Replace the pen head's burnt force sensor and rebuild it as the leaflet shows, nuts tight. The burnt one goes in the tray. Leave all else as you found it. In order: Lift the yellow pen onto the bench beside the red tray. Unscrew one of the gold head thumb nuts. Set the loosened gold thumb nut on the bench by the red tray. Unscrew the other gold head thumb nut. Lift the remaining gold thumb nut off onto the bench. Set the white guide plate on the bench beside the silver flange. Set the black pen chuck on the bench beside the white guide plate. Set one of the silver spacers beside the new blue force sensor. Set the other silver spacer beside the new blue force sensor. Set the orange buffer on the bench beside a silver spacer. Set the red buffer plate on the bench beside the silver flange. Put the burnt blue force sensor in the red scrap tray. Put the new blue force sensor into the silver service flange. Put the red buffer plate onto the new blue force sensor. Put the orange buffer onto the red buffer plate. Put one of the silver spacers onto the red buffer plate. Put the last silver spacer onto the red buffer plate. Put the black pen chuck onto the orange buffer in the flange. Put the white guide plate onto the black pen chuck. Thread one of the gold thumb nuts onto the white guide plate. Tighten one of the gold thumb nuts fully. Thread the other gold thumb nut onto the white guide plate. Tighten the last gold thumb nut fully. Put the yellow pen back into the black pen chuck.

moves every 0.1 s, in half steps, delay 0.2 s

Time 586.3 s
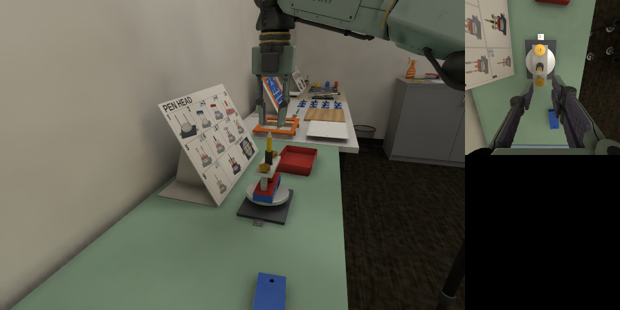C523 R519538395500600500595500468032e576504332

R498564509
R499570502500500500500
R500554500
R500532500
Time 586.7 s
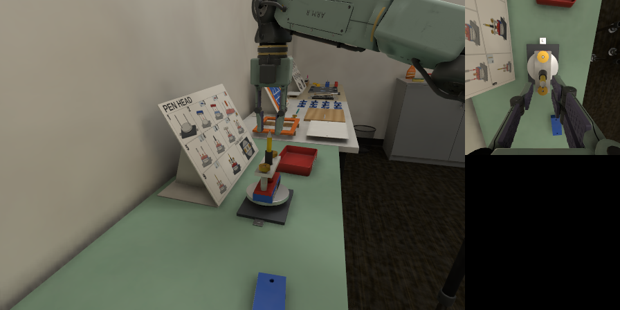C523 R518548398500600500594500467032e574509330

R500514500
R500504500
hold
R500498500500500500468
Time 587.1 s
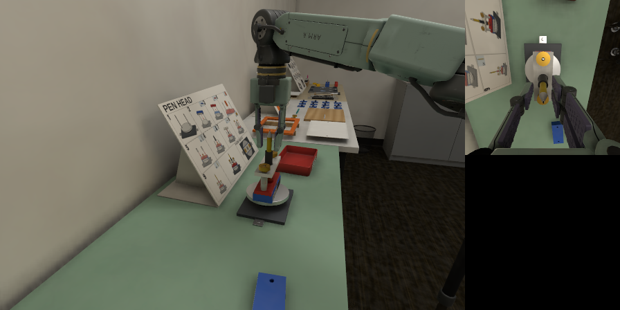C523 R518555398500600500595500467032e574511329

hold
R500500500
hold
hold
